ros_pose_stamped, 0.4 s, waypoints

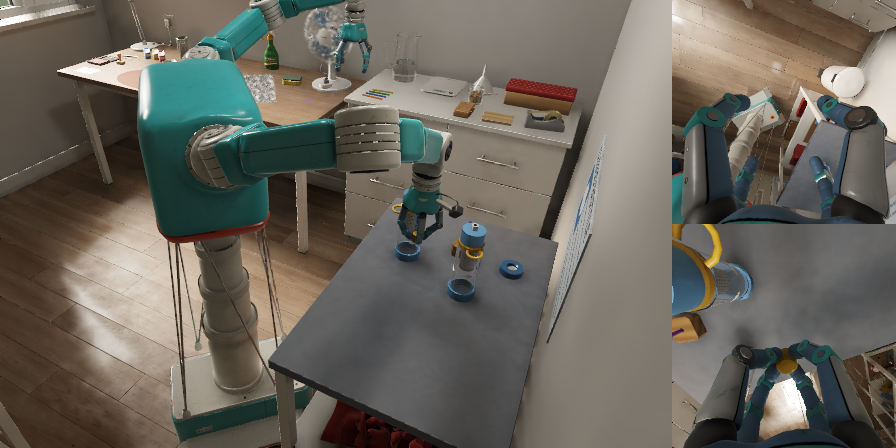R 424 -341 172, -2 -2 -100, -91 41 1, 14, tips 0 -12 121, 15 0 123, 0 16 123, -12 0 122. L 491 302 352, 0 0 -100, 95 32 0, 93, tips 0 53 123, 54 0 123, 0 -53 123, -53 0 123. Base. Camera -20 -1099 810, 26 77 -58, 95 -31 1
right_pose: {position: {x: 0.4241, y: -0.3415, z: 0.1718}, orientation: {x: 0.542, y: -0.840, z: 0.003, w: 0.015}}
right_gripper: {position: 0.0141}
right_thumb: {thumb_x: 0.0000, thumb_y: -0.0116, thumb_z: 0.1209}
right_index: {index_x: 0.0151, index_y: 0.0000, index_z: 0.1227}
right_middle: {middle_x: 0.0000, middle_y: 0.0159, middle_z: 0.1227}
right_ring: {ring_x: -0.0121, ring_y: 0.0000, ring_z: 0.1217}
left_pose: {position: {x: 0.4907, y: 0.3022, z: 0.3521}, orientation: {x: -0.585, y: -0.811, z: 0.000, w: 0.002}}
left_gripper: {position: 0.0932}
left_thumb: {thumb_x: 0.0000, thumb_y: 0.0534, thumb_z: 0.1228}
left_index: {index_x: 0.0540, index_y: 0.0000, index_z: 0.1226}
left_middle: {middle_x: 0.0000, middle_y: -0.0532, middle_z: 0.1230}
left_ring: {ring_x: -0.0534, ring_y: 0.0000, ring_z: 0.1229}
base: {forward: 0.0000, left: 0.0000, turn_left: 0.000}

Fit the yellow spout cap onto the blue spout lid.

right_pose: {position: {x: 0.5332, y: -0.3727, z: 0.2539}, orientation: {x: 0.541, y: -0.840, z: 0.001, w: 0.027}}
right_gripper: {position: 0.0006}
right_thumb: {thumb_x: 0.0000, thumb_y: 0.0154, thumb_z: 0.0999}
right_index: {index_x: -0.0269, index_y: 0.0020, index_z: 0.0807}
right_middle: {middle_x: 0.0010, middle_y: -0.0261, middle_z: 0.0807}
right_ring: {ring_x: 0.0259, ring_y: 0.0020, ring_z: 0.0847}
left_pose: {position: {x: 0.4912, y: 0.3024, z: 0.3519}, orientation: {x: -0.585, y: -0.811, z: 0.000, w: 0.002}}
left_gripper: {position: 0.0939}
left_thumb: {thumb_x: 0.0000, thumb_y: 0.0531, thumb_z: 0.1226}
left_index: {index_x: 0.0537, index_y: 0.0000, index_z: 0.1226}
left_middle: {middle_x: 0.0000, middle_y: -0.0533, middle_z: 0.1226}
left_ring: {ring_x: -0.0530, ring_y: 0.0000, ring_z: 0.1227}
base: {forward: 0.0001, left: 0.0000, turn_left: 0.000}
